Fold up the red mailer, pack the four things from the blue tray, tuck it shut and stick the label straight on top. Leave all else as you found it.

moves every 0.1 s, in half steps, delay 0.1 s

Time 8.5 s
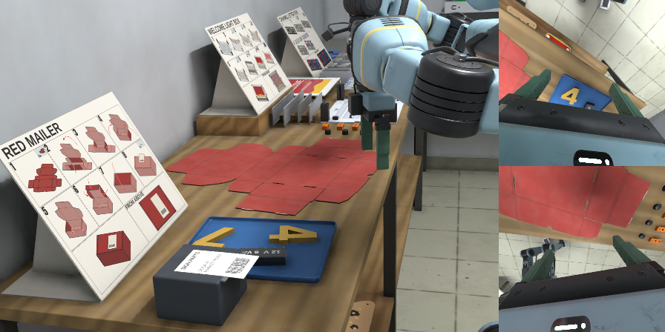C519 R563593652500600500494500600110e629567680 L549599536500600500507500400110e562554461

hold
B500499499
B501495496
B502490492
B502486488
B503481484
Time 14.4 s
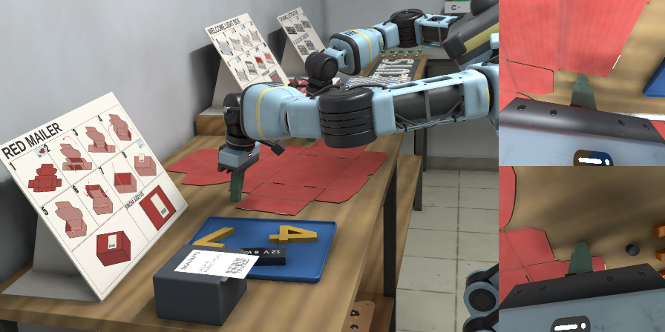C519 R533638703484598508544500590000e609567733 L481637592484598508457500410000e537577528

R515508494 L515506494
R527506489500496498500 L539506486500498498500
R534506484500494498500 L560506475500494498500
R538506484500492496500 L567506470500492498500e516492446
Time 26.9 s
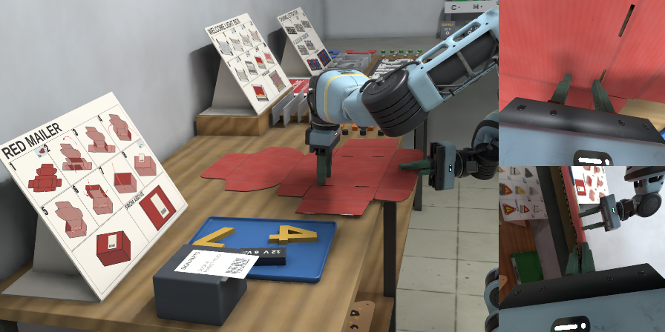C519 R581638625401499483501400498003e678607690 L533637615493600503466500406040e560575540

hold
R498492500490500485500
R498484500484500468500e540494498
R498480502481500460500e540494498
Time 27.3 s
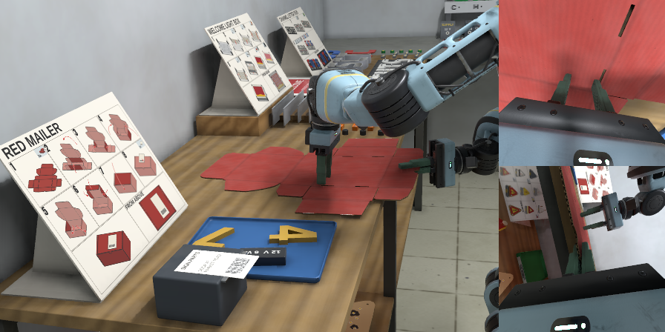C519 R581637625402510483489401503003e682606690 L533637615493600503466500406040e560575540

R496482500482500462500
R496486500484500464500
R494486499482498464500e460492537
R492488499481498458500e431486550
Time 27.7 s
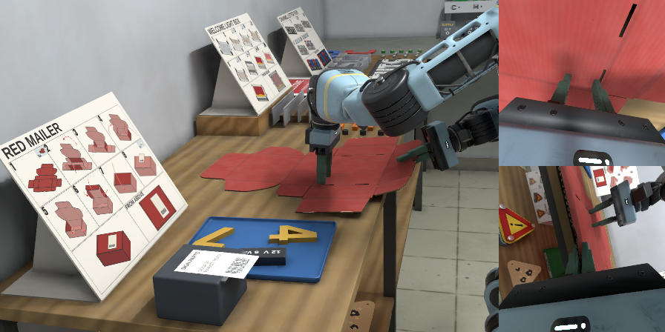C519 R580633625408535481462408513003e681605693 L533637615493600503466500406040e560575540

R492486499478498450500e415482552
R490488499478496446500e398472556
R488490499478496444500e391466553
R484490502477498442500e402464537
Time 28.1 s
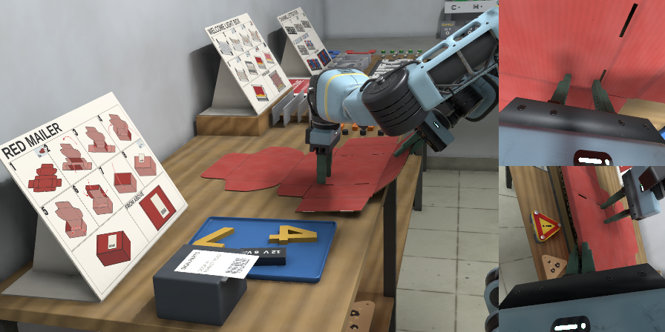C519 R578630626428564474431432524003e661600704 L533637615493600502466500406040e560575540

R484490502475500442500e416468524
R482492504477500442500e423468517
R480496504477500440500e429470510
R477496507479500440500e434472499
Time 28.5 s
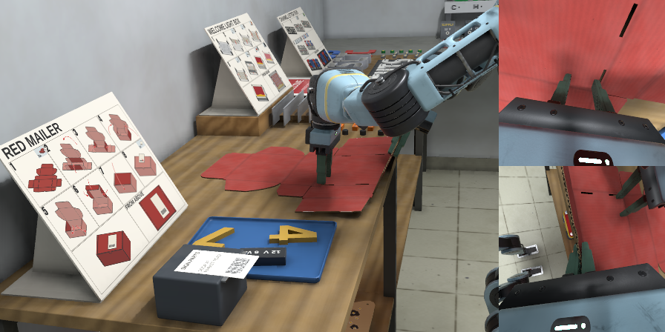C519 R575628627460583461410472532003e644593708 L533637615493600502466500406040e560575540

R477498507479500440500
R475500507479500438500
R475504507479500438500
R475506507479500440500
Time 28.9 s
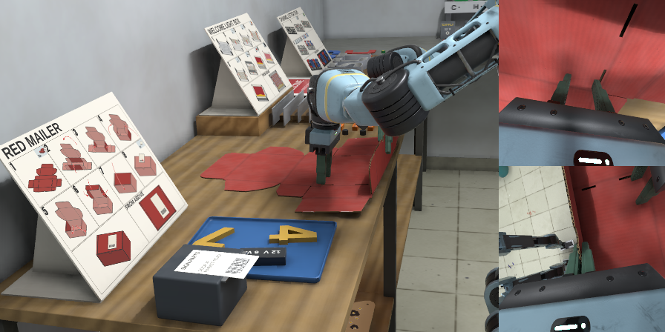C519 R571628629500585447408520533003e631589705 L533637615493600503466500406040e560575540

R475508507481500442500
R475510507481500442500
R476512505482500444500
R480512502485500453500 L502498496
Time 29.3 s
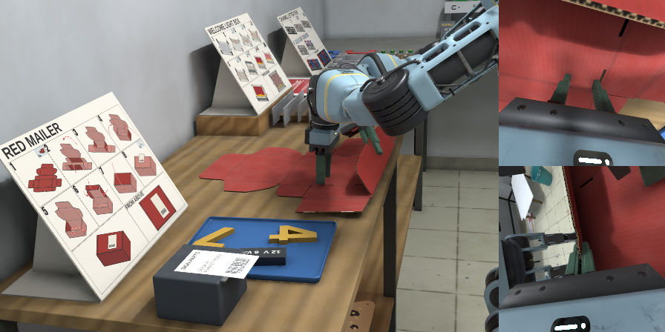C519 R567630630534568435426562526003e619587695 L532637614493600503466500406040e560575540

R488506501494502481500 L498456480
R498500500502502504500 L478422468503506506472
R506498501506502513500 L431448478509528529500e484464451
R506500499506500513500 L394500492516552551500e495480452
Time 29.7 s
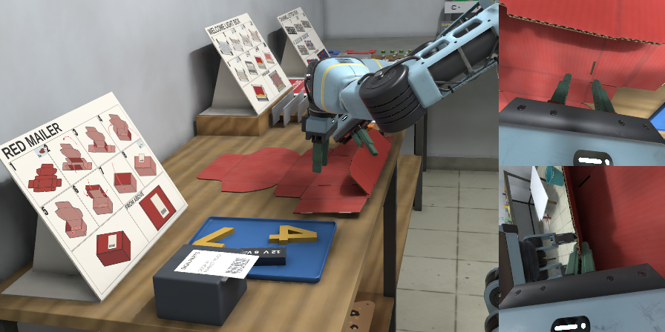C519 R566630630535566434428564526003e618586694 L526626610484599507458500409040e558570533

R504500502506500513500 L387518499515566559500e503492451
R504498500506500513500 L400512501513572561500e506496449
R506498499506500513500 L420502503511576559500
R506498497506500513500 L440498501508578555500
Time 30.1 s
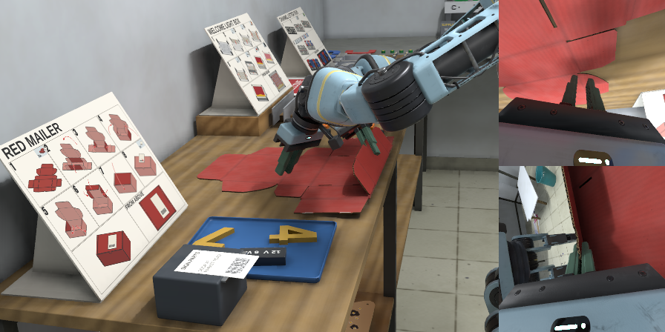C519 R567629630527572436421555528003e621587698 L505629610455583532422481441012e558568523

R506496499506500513500 L459496497508578553500
R508498497506500513500 L477496493508576549500
R512500497503500512500 L495496492506562540500
R514500496503500508500 L505496491505548530500
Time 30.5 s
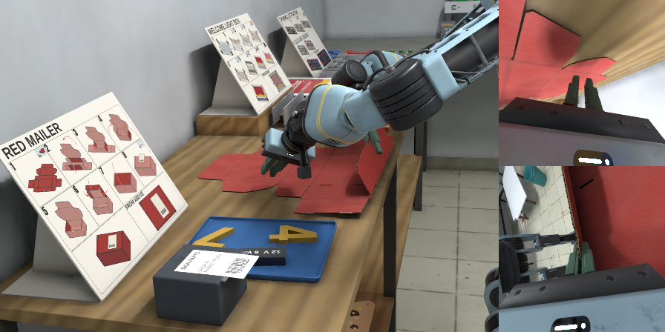C519 R568629629519577439416545530003e625588701 L499628609454565561413453485012e559564514

R516498496503500506500 L511500491505542524500
R515498494503500506500 L511498489505542524500
R515500494503500506500 L514498482507540523500
R515500494503500506500 L520494478508540521500e481442506
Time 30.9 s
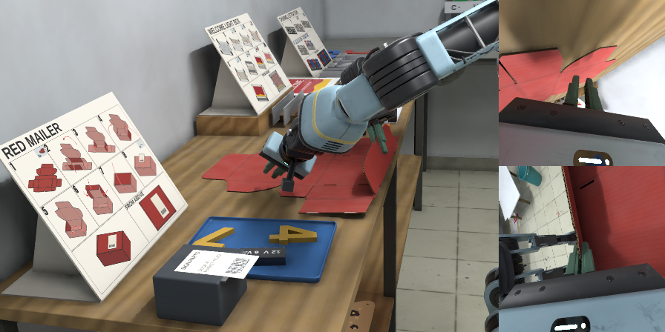C519 R571628628515579441414540531003e628589702 L502627607465555576422438509012e555552513

R515500494503500506500 L525496475506540521500e490464503
R517498494503500508500 L535496470509544523500
R523500493505498509500 L551488452517558528500
R529496493506498513500 L573480429524572534500e518512460
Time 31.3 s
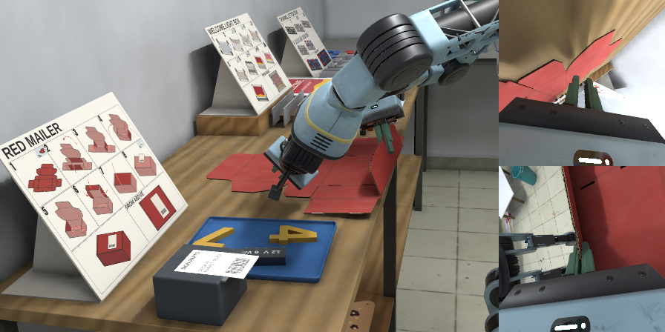C519 R575628627510582443411533532003e631589704 L509625600485544589442424527012e554547511

R532478494506496513500 L584466406534576534500e536534442
R530460499505494511500 L585466394536570530500e538540445
R521434508503490512500 L554476427524544517500e523524471
R514416519503488512500 L519494476509518505500e507512493
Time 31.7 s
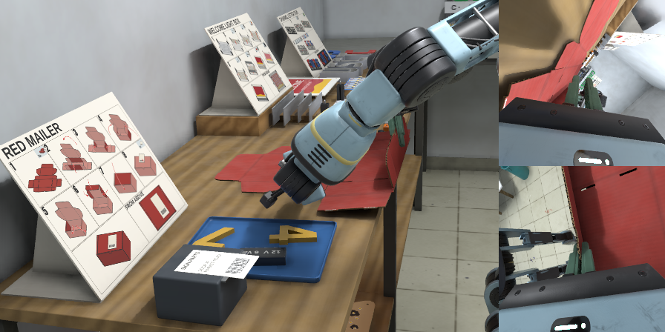C519 R581620626503584446407522530003e634588709 L525620581521525595473408530012e561553501

R509404523503486506500 L502496502502504502500e500504502
R507402523500484500500
R506402521500484500500
R506410521500486500500
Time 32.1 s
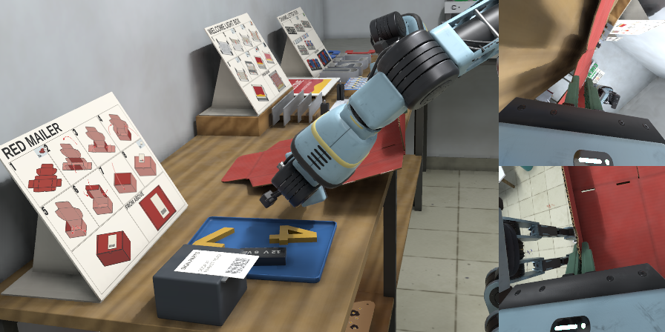C519 R583596632506585448404519519003e628579713 L525619581522524594474408529012e561553501

R504422518500488500500
R502442514500490500500
R503468506 L498500500
hold
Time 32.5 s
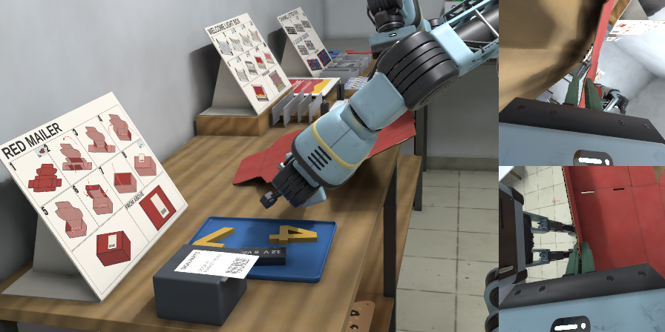C519 R583586634509585448403518513003e623573715 L525619581522524594474408529012e561553501

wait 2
R498500500
L506502501500500498500
L535512508490500487500
L563520519481498478504
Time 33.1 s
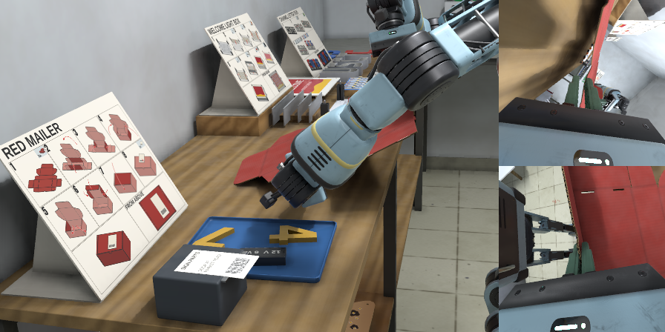C519 R583586634509585448403519513003e623573715 L526620581523524594473409530012e561552500

L555512544488498481500
L533502561499498488540
L509492547507498493540
L496484521512500497536
